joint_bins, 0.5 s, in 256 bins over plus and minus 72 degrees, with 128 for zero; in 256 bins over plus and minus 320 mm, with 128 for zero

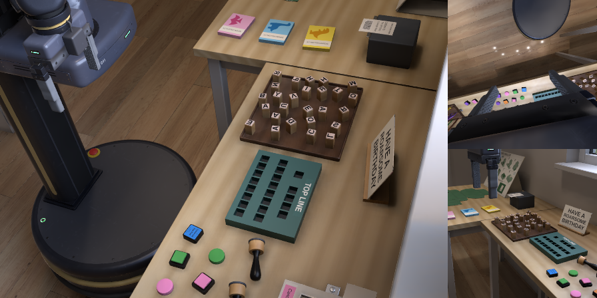R joints 47 22 91 0 67 -47, 336 -299 309, 0 0 -100, 0 100 0, 110. Torso joints 547. Base. Camera 908 -855 869, -33 62 -72, 92 37 -10

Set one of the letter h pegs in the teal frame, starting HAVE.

128 128 128 128 128 128 255 128 139 125 128
